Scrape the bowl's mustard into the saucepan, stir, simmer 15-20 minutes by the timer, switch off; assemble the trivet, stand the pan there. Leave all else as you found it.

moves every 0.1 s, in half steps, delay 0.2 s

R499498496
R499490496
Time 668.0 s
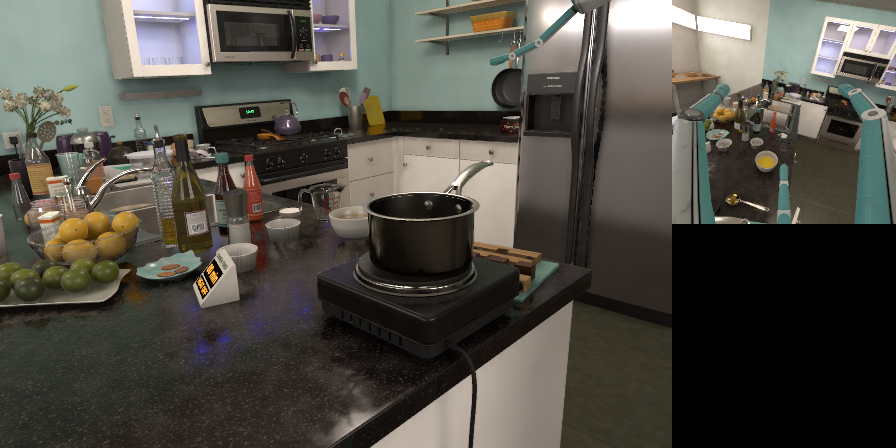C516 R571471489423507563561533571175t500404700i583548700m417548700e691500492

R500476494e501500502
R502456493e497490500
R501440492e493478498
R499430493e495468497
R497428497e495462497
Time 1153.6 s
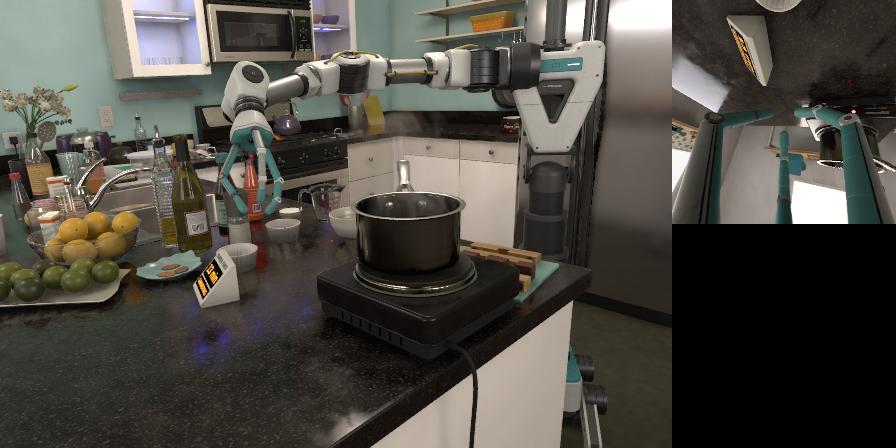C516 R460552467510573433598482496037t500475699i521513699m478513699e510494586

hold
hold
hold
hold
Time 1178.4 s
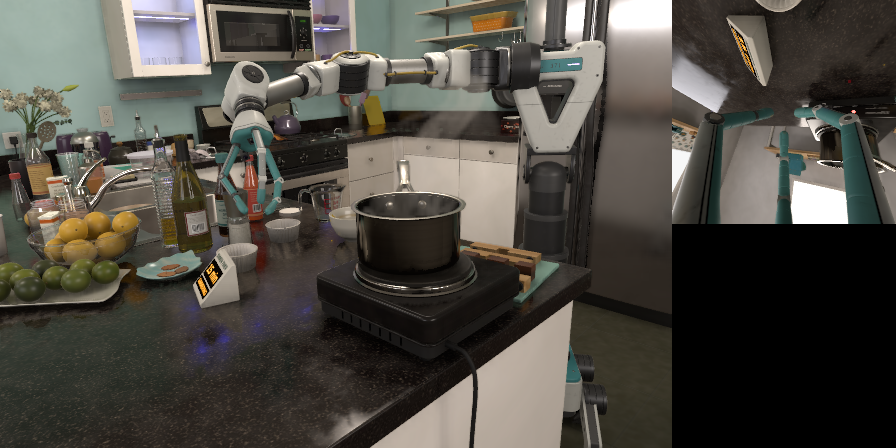C516 R460552467510573433598482496037t500475699i521513699m478513699e510494586

hold
hold
hold
hold
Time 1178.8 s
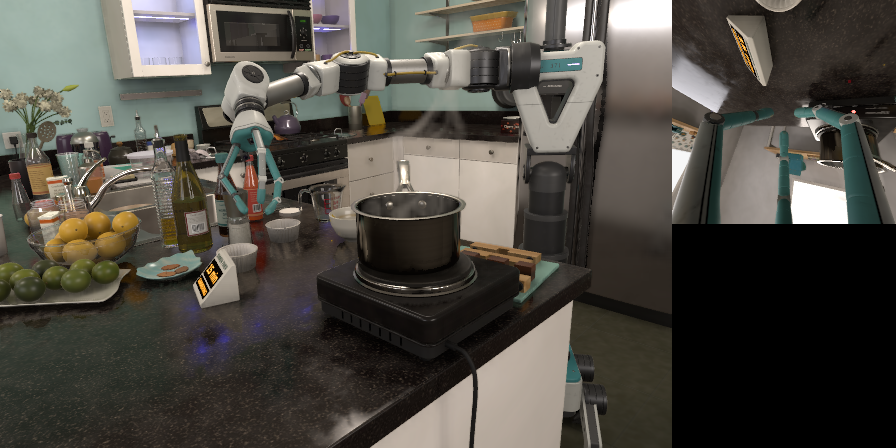C516 R460552467510573433598482496037t500475699i521513699m478513699e510494586

hold
hold
hold
hold
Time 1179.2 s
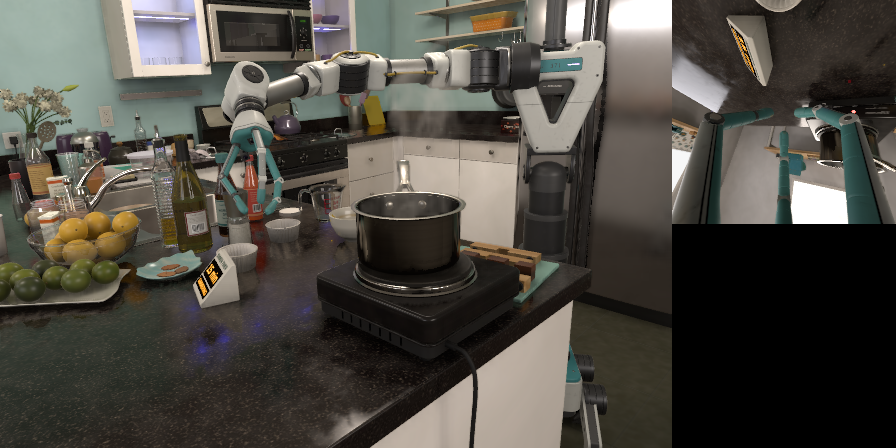C516 R460552467510573433598482496037t500475699i521513699m478513699e510494586

hold
hold
hold
hold
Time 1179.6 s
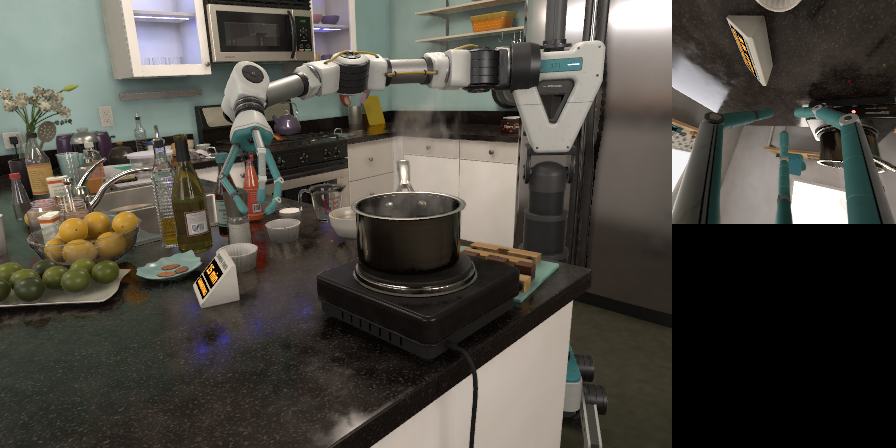C516 R460552467510573433598482496037t500475699i521513699m478513699e510494586

hold
hold
hold
hold
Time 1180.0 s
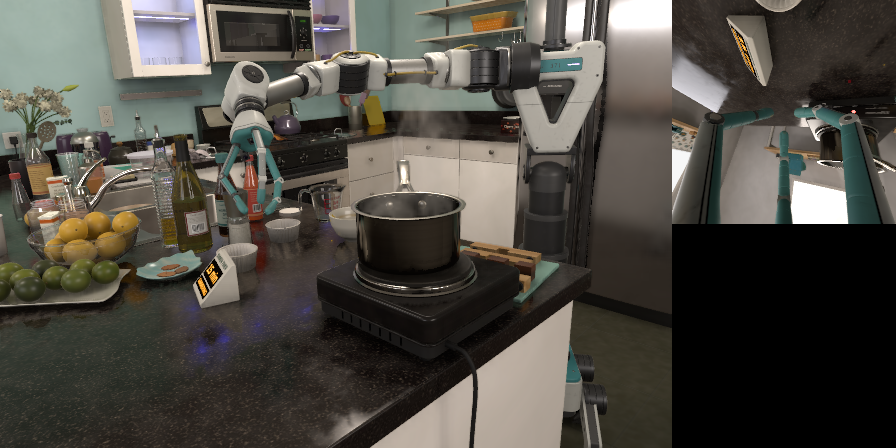C516 R460552467510573433598482496037t500475699i521513699m478513699e510494586

hold
hold
hold
hold
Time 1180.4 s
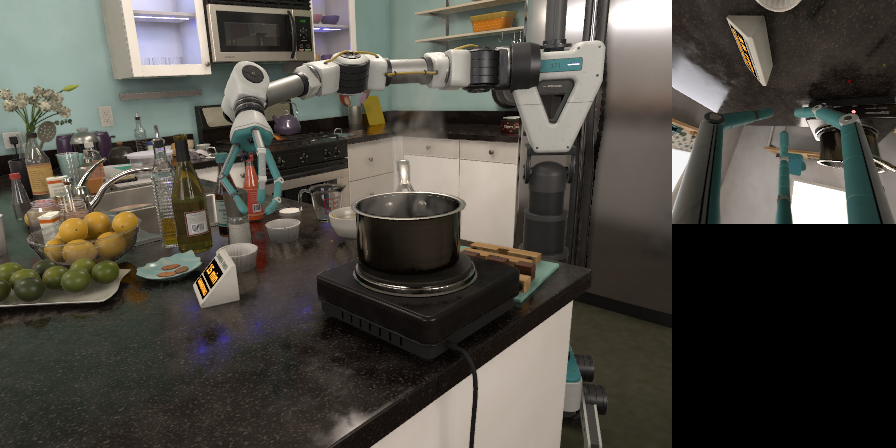C516 R460552467510573433598482496037t500475699i521513699m478513699e510494586

hold
hold
hold
hold
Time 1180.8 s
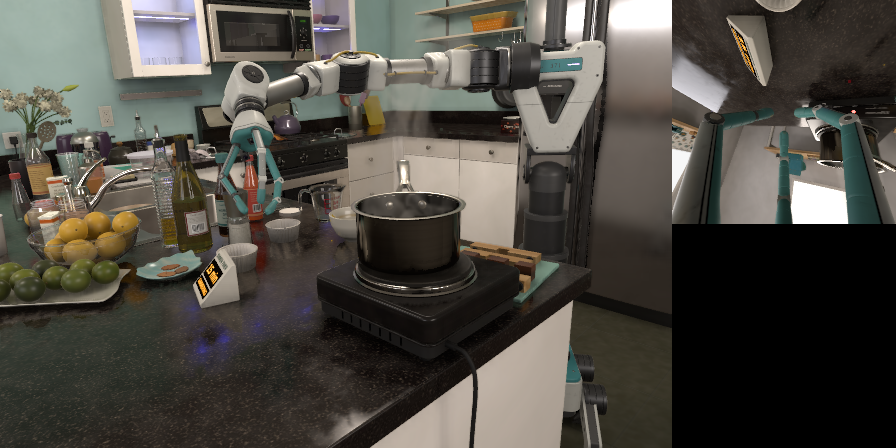C516 R460552467510573433598482496037t500475699i521513699m478513699e510494586

hold
hold
hold
hold
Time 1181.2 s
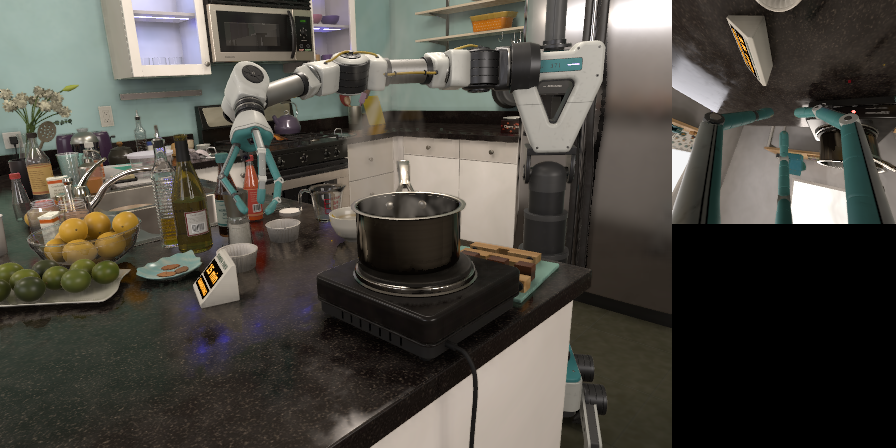C516 R460552467510573433598482496037t500475699i521513699m478513699e510494586

hold
hold
hold
hold
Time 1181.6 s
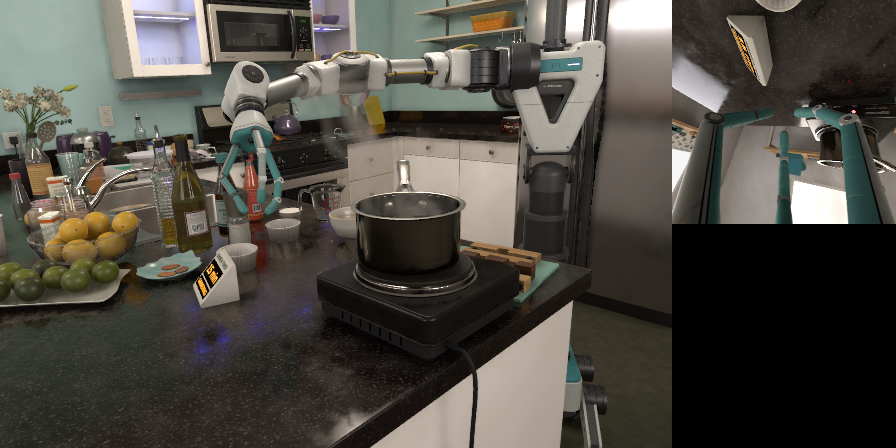C516 R460552467510573433598482496037t500475699i521513699m478513699e510494586

hold
hold
hold
hold
